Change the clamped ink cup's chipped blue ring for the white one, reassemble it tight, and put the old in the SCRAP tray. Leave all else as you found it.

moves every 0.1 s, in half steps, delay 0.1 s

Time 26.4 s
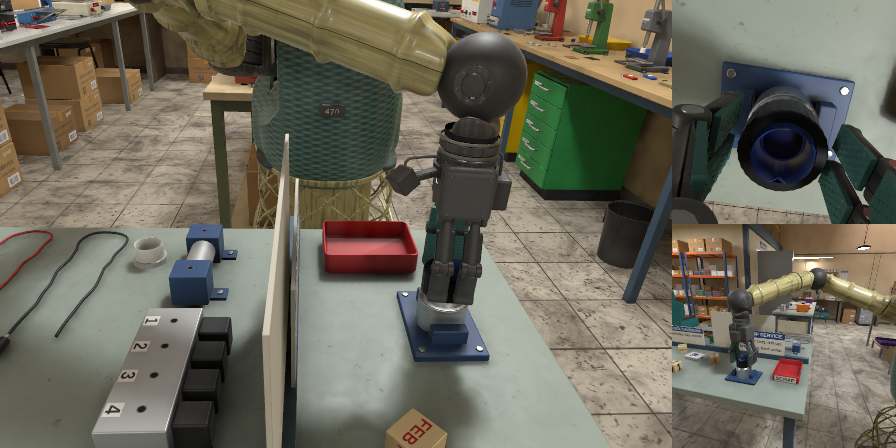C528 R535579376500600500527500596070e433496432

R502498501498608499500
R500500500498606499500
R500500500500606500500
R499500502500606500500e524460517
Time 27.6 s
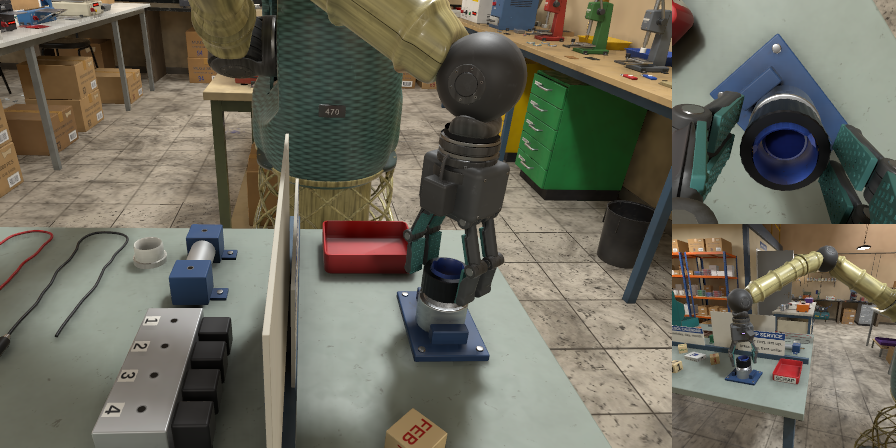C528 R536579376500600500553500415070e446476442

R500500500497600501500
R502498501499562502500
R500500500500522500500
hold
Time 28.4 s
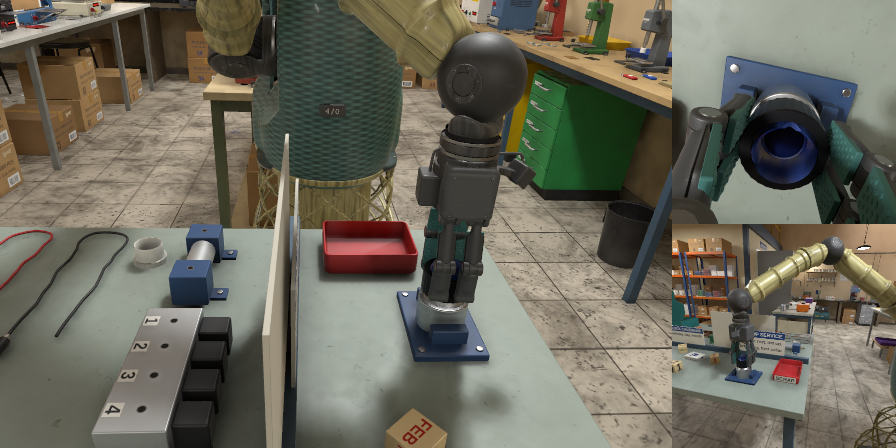C528 R536579376500600500498500400056e454469447

R499500502500494500500
R499500502500456500500
R501500503500414500500
R499500502500396500500
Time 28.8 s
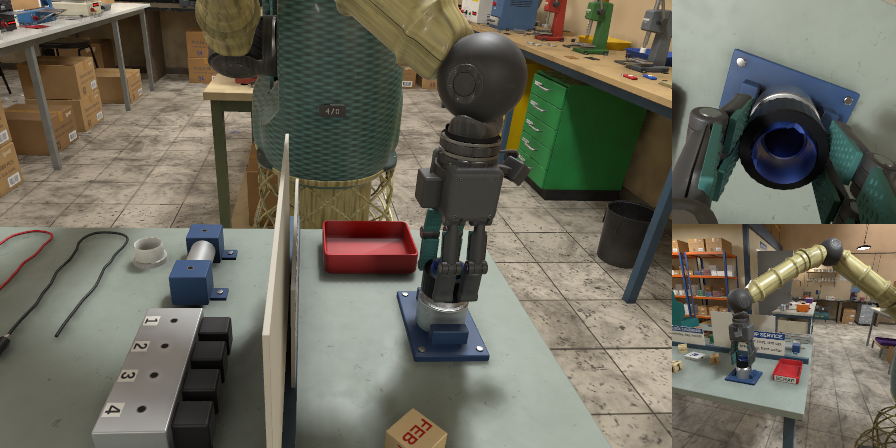C528 R536579376500600500520500402056e453470446

R499500502502392501500
R501500503502392501500
R501500503502392501500
R501500503502392501500
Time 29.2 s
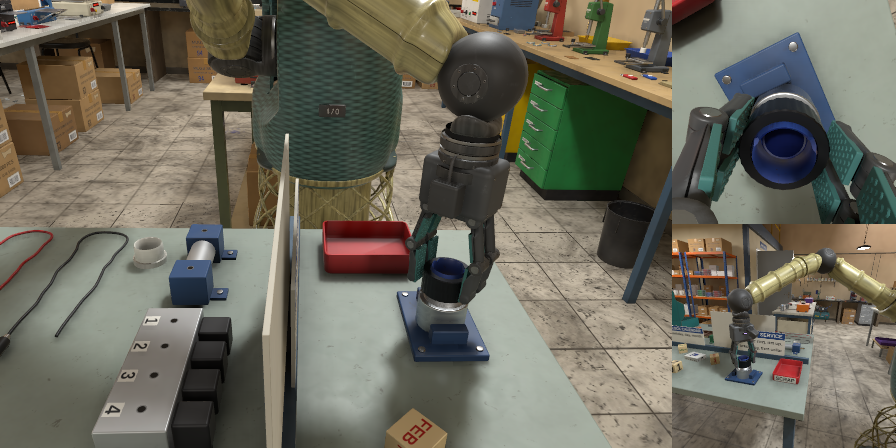C528 R536579376500600499589500454056e442480439

R499500502504392501500
R499500502504392501500
R499500502502392501500
R499500502502392501500
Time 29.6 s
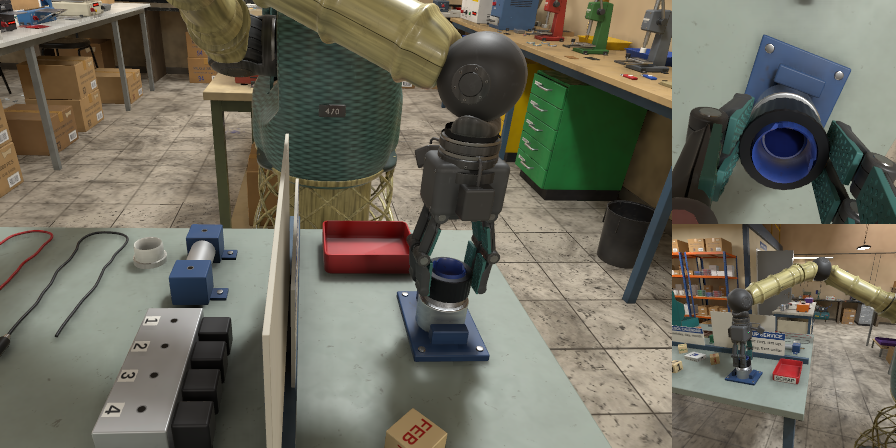C528 R536579376500600499595500532056e436488435

R499498502501392503500e487530489
R499498502501392503500
R499498502501394503500
R499498502500394500500
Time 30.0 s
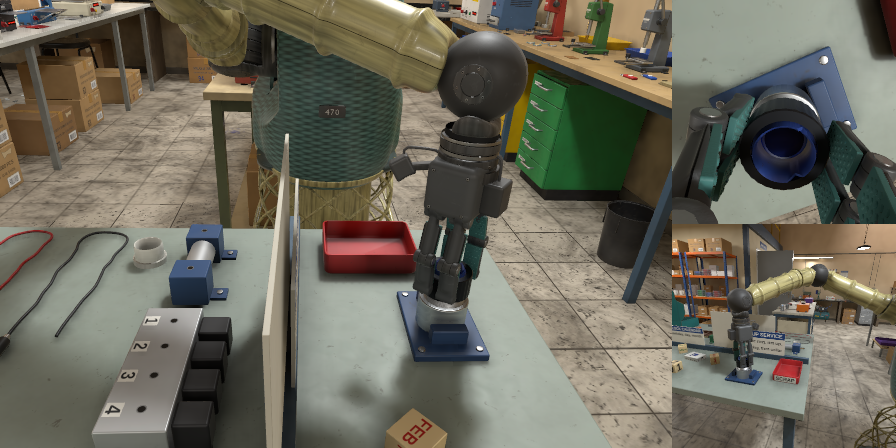C528 R536579376500600500551500586056e434494433

R499498502500394500500
R499498502500392500500
R499498502501392503500
R499498502501394503500
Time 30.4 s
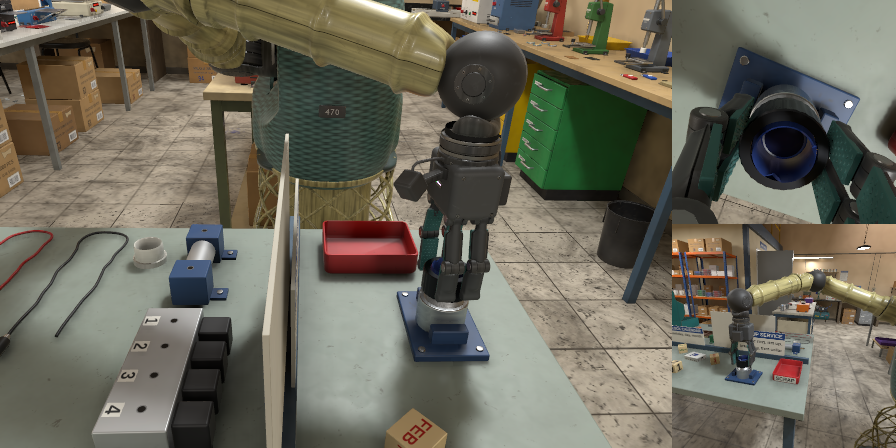C528 R536579376500600500474500597056e431500431

R497496501502394501500
R497494501502392501500
R497494501502394501500
R497492501502396501500
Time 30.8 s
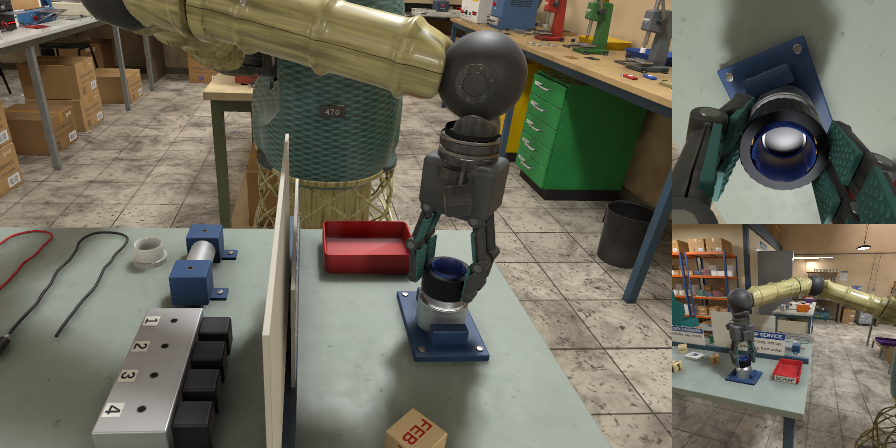C528 R536579376500600500413500549056e429506429

R499492502501402503500
R500494500499436502500
R502500501500476500500
hold
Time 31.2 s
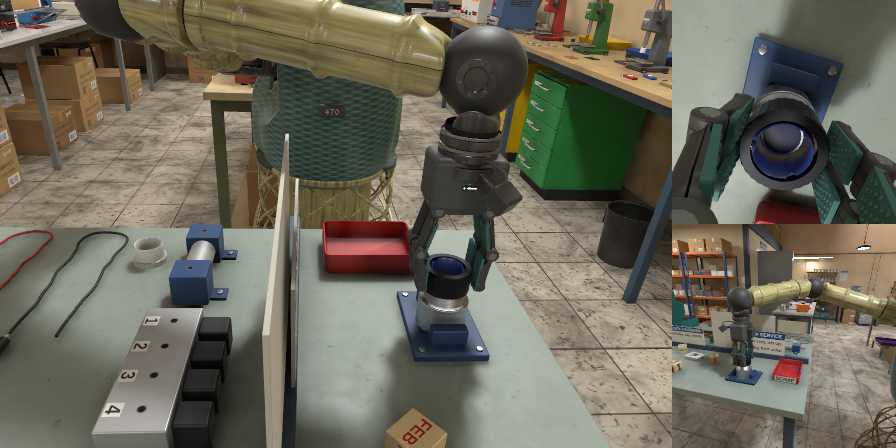C528 R535578376500600500400500494056e428510428

R500498500500500500500
R500498500
hold
hold
R502492501
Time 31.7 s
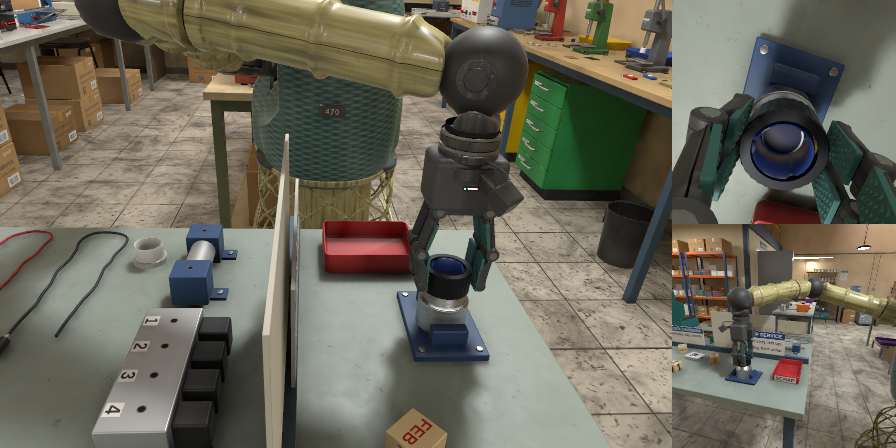C528 R535578376500600500400500493056e428510428

R502484501
R500474500
R499468502
R500462500
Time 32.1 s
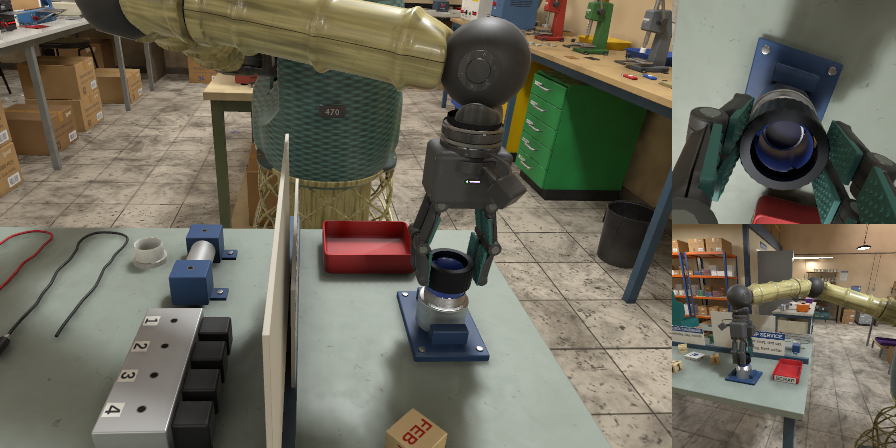C528 R535575376500600500400500493056e428509428

R503460503
R511468523
R521478548
R531492573
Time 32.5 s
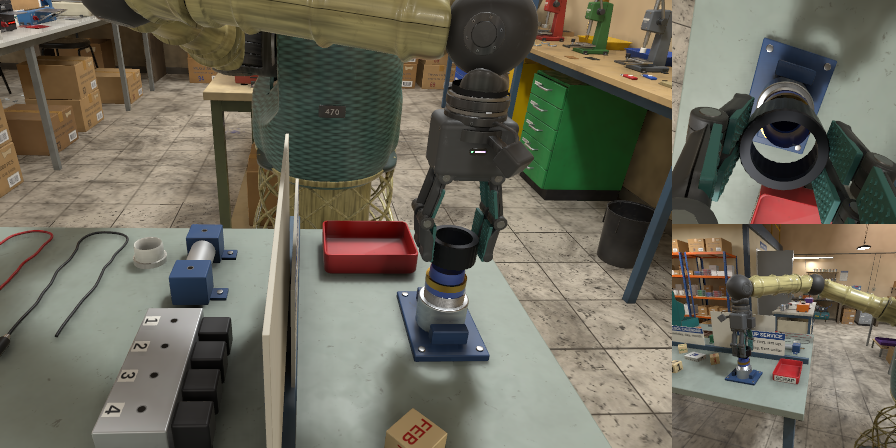C528 R536567378500600500400500493056e428505430

R537502590
R540514595
R537528590
R529554572
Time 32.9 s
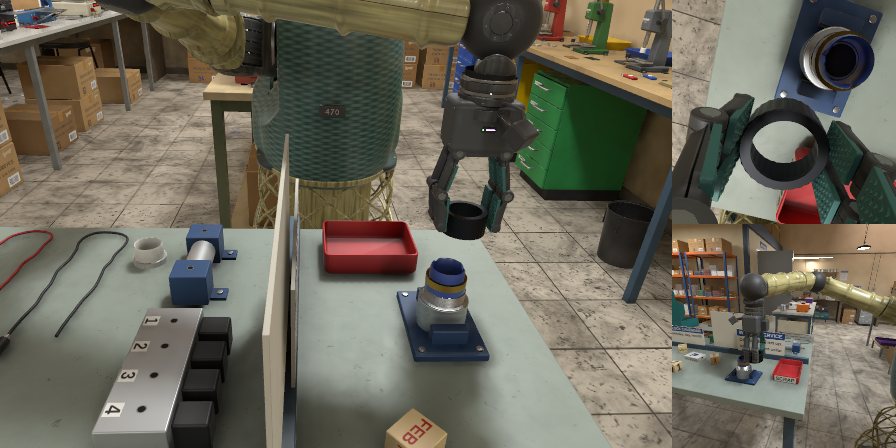C528 R544568396500600499400500493056e429501431

R521578548
R510588525
R503584510
R501562503
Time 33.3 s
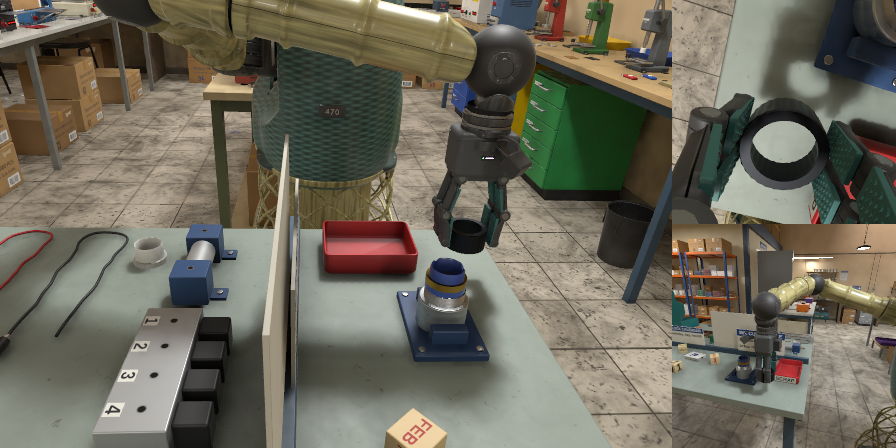C528 R548583407499600500400499493056e432506429

R500542500
R500524500
R500516500
R500508500
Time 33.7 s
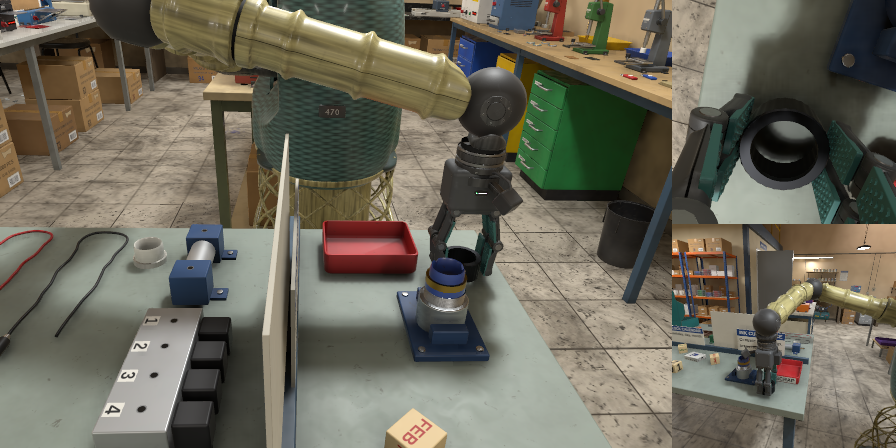C528 R548593407500600500400500493056e433512427

hold
R500502500
hold
R500502500500500500520
hold
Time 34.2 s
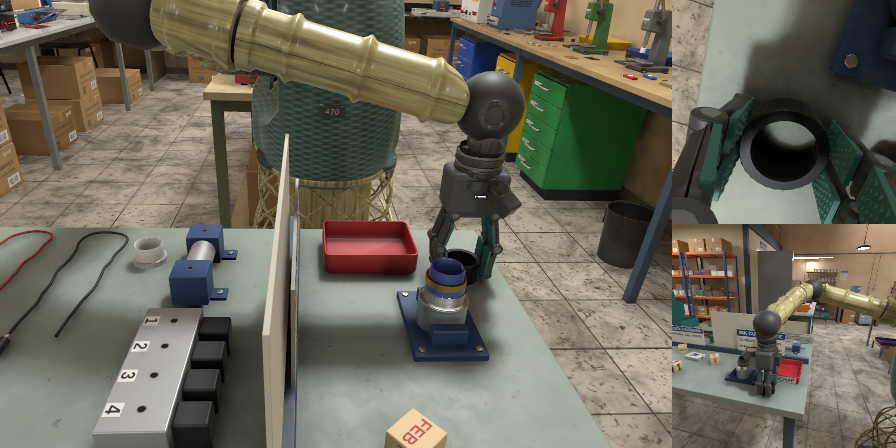C528 R548594407500600500400500493057e433512427

hold
hold
hold
hold
R500490500
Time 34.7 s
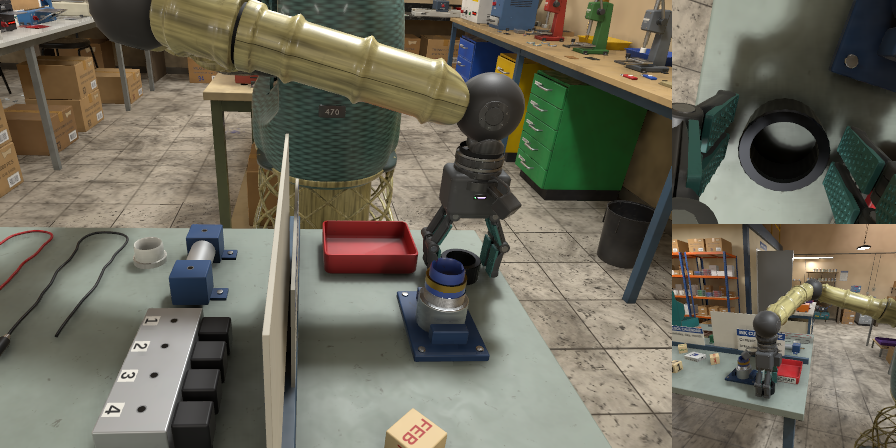C528 R548594407500600500400500493076e433512427

R500478500
R500460500
R502446501500500500488
R501430498
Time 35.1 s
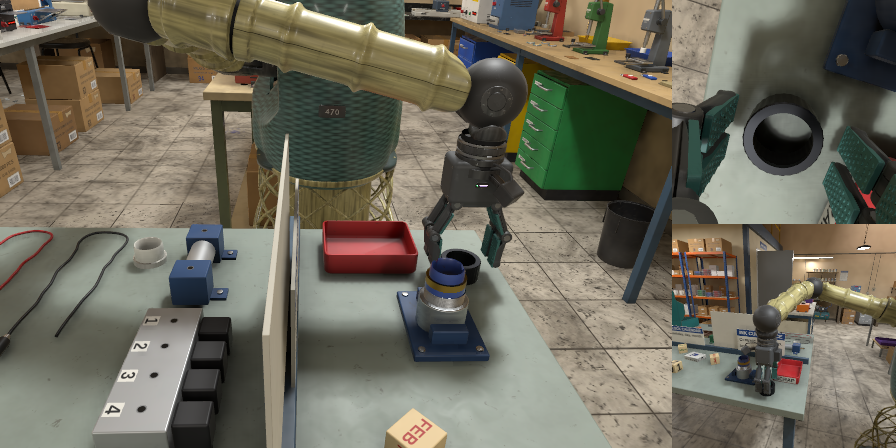C528 R548588407500600500400500493076e432510428

R498422493
R490420475
R481426453
R472448430
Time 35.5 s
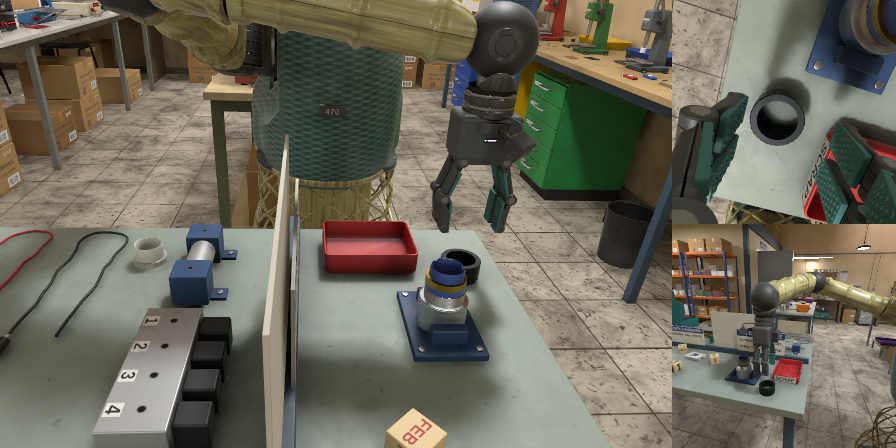C528 R547572404500600500400500493064e431502430

R465470415
R461486409
R464494412
R472508430
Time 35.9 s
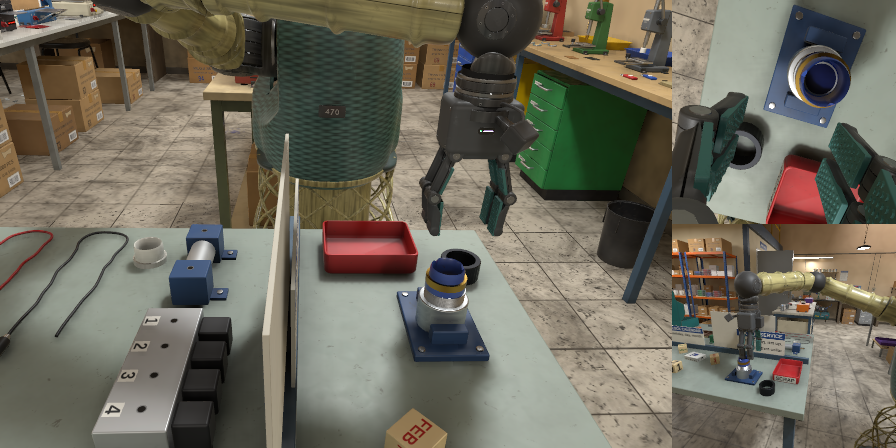C528 R539565385500600501400500493064e428502430

R480522450
R491534473
R497538490
R501534503
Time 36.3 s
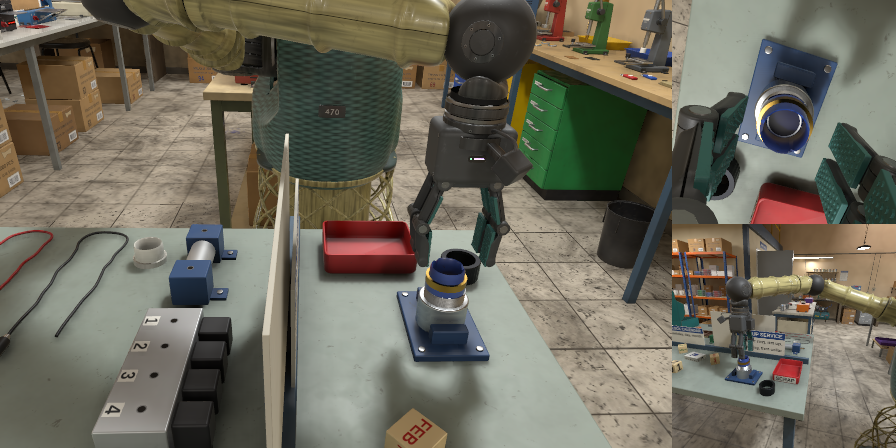C528 R536571376500600501400500493064e428506429

R501526503
R500518500
R500514500
hold
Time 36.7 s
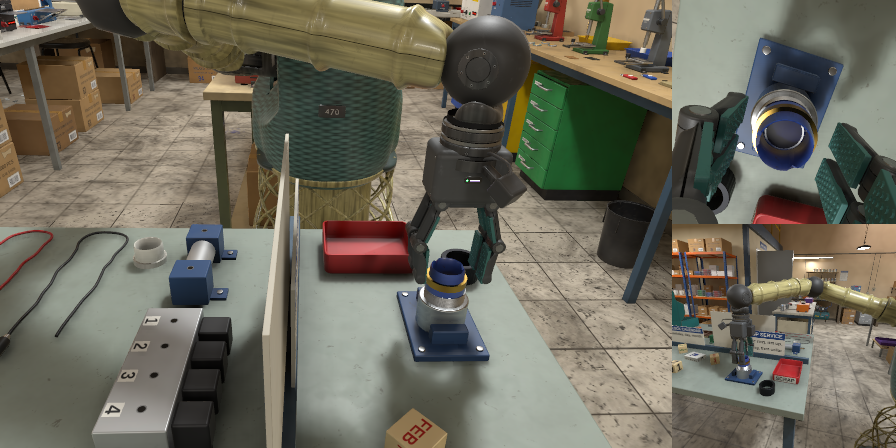C528 R536576376500600500400500493064e428509429

hold
hold
hold
R500500500500500500480
hold
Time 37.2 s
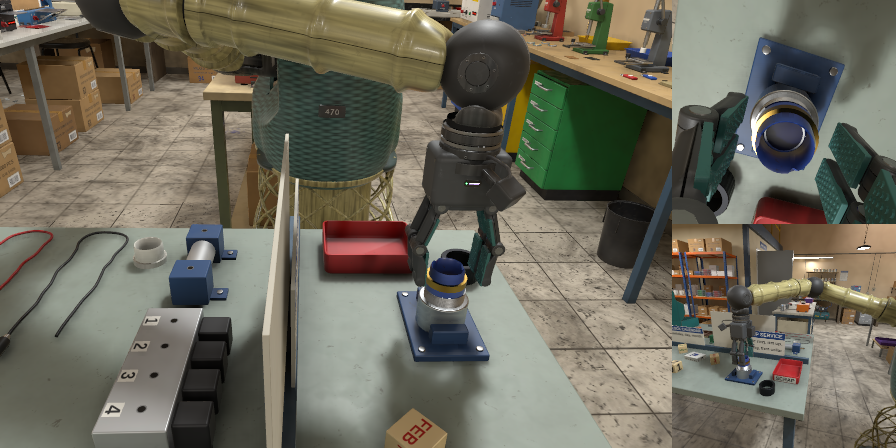C528 R536576376500600500400500493064e428509428

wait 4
R500500500
hold
hold
hold
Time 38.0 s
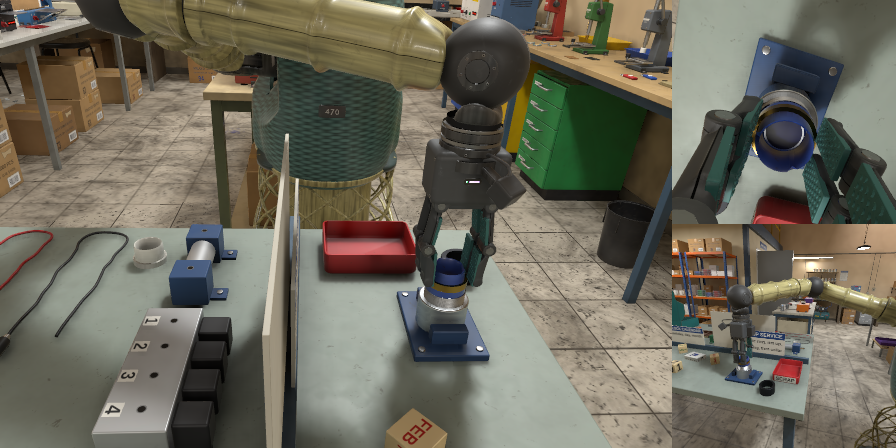C528 R536576376500600500400500493044e428509428

R500500500500500500511
hold
hold
hold
R502502501
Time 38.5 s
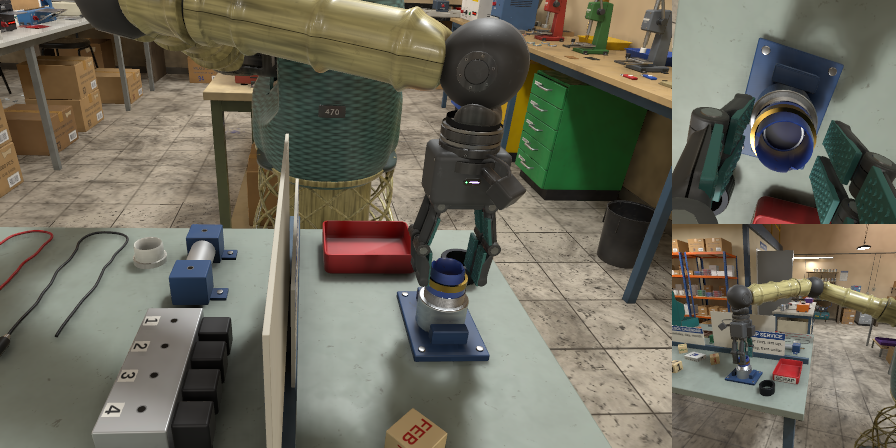C528 R535576376500600500400500493055e428509428

R502506501
R500508500500500500489
hold
hold
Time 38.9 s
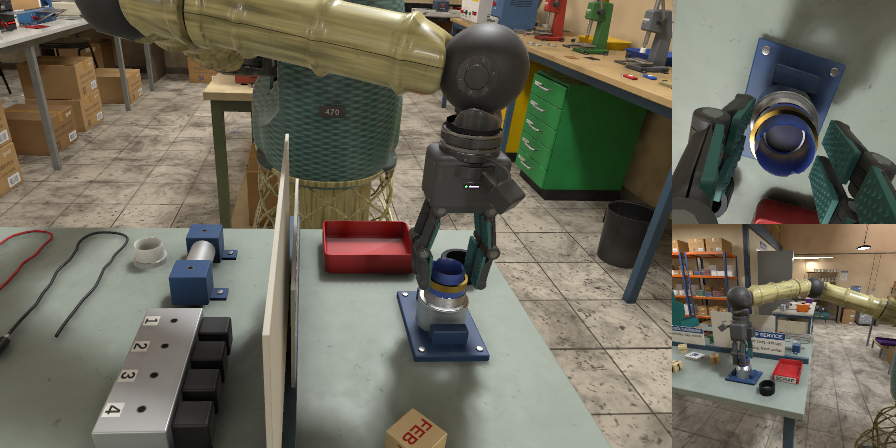C528 R536577376500600500400500493047e428509428

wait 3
R500494500
R500488500
R502480501
R501476503
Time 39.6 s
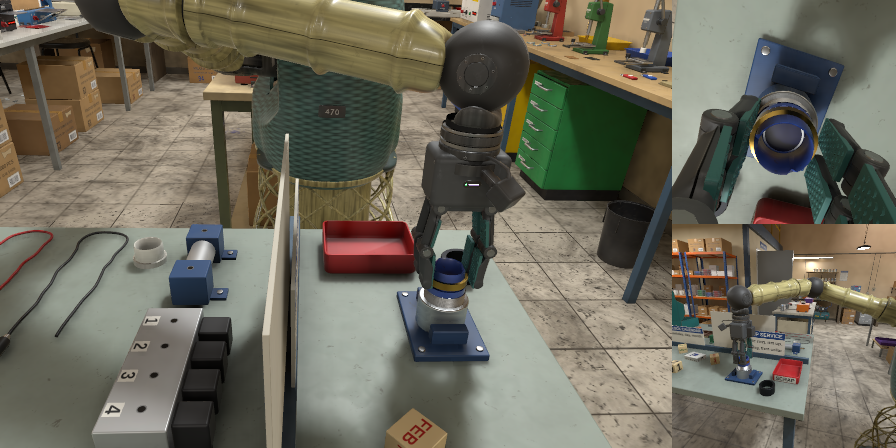C528 R536576376500600500400500493047e428509428

R499470502
R501468503
R505468517
R510474538
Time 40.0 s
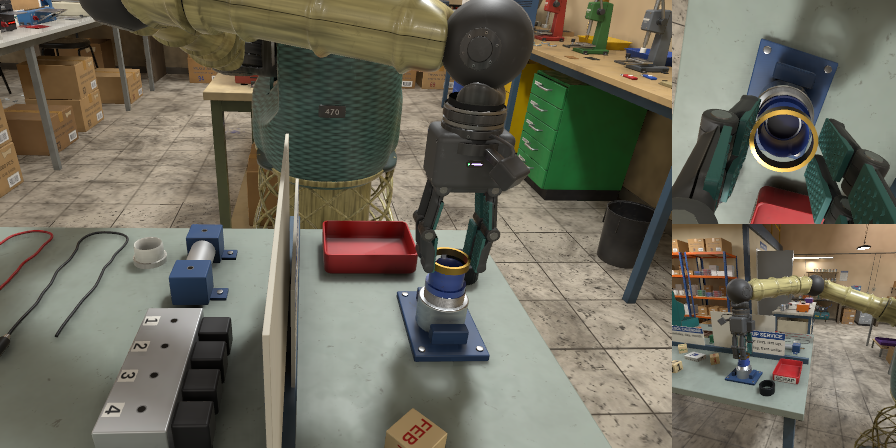C528 R535570376500600500400500493047e428506429

R515486563
R520498584
R523504594
R523502596
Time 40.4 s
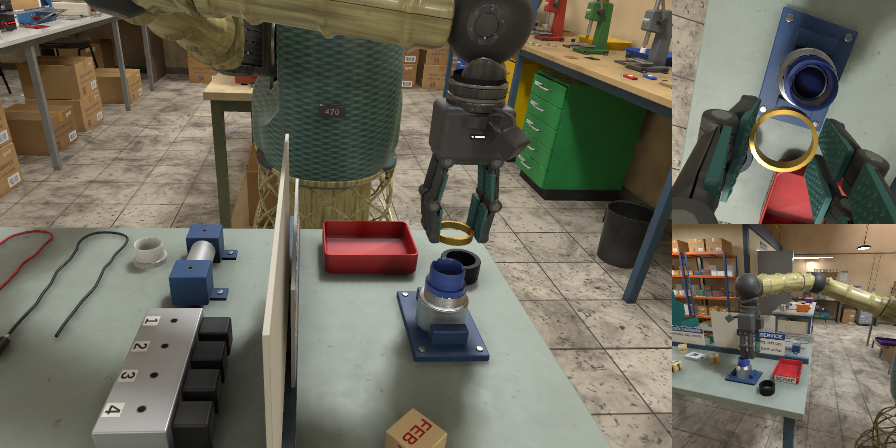C528 R539567391500600500400500493047e426501431

R522502597
R522506597
R523518594
R520532584
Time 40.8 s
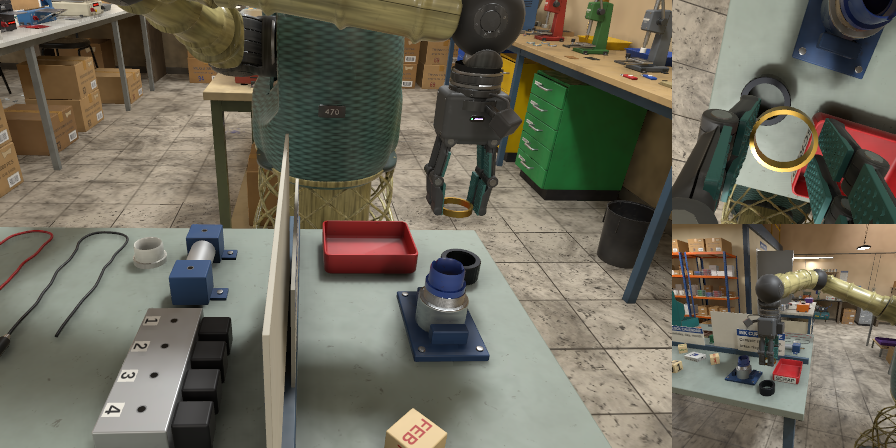C528 R544568410500600499400500493047e426498432

R515556563
R510578542
R505584521
R502576507
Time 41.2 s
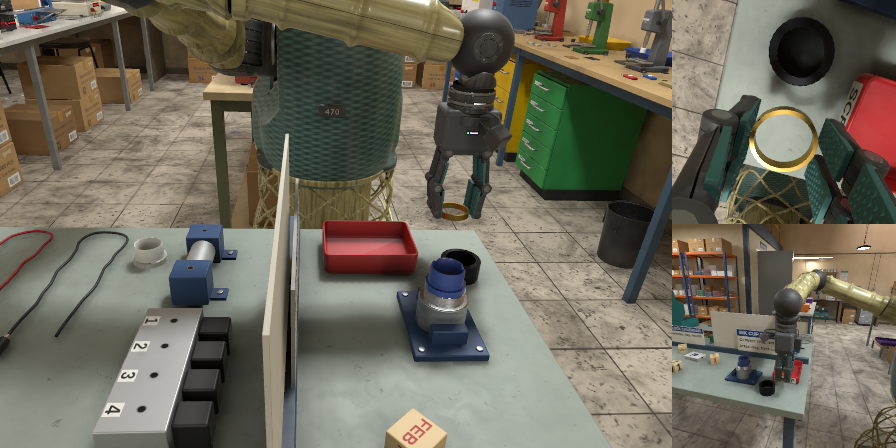C528 R547582424500600500400500493047e430503430

R500558500500500500500
R500542500
R500526500
R500516500
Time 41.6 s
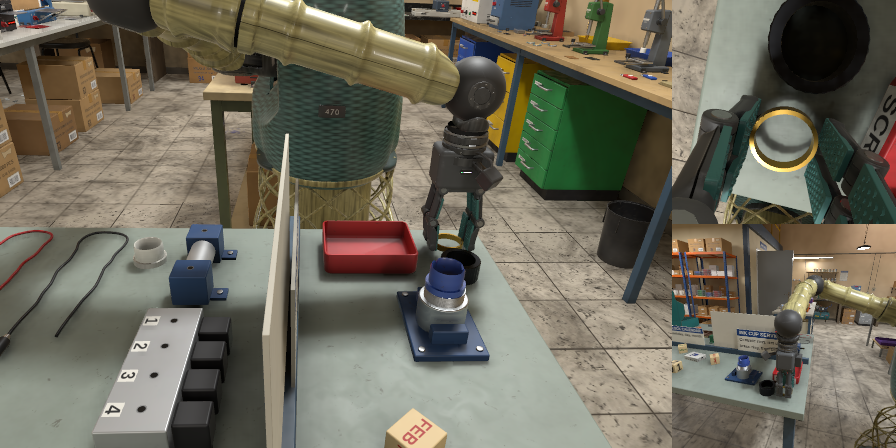C528 R547593424500600500400500493047e431507429

R500508500
hold
hold
R500500500
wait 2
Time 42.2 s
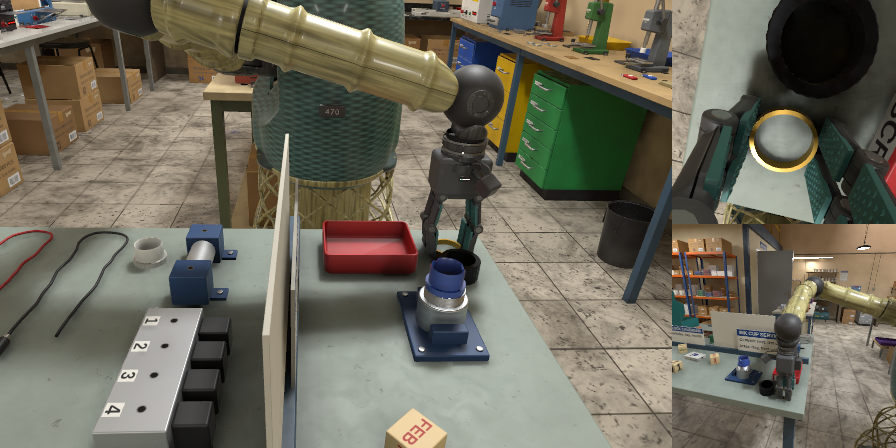C528 R547595424500600500400500493047e431508428

hold
R500500500500500500515
hold
hold
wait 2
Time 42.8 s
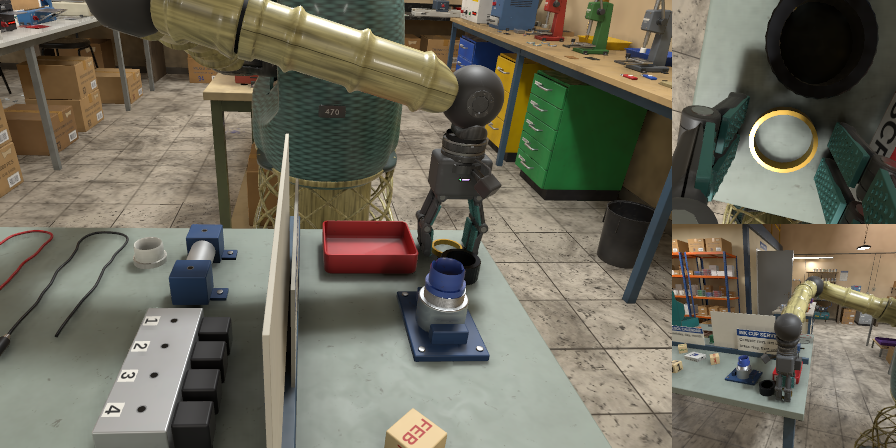C528 R547595424500600500400500493062e431508428

hold
R502492501
R501480503
R499462502
R498446499500500500496
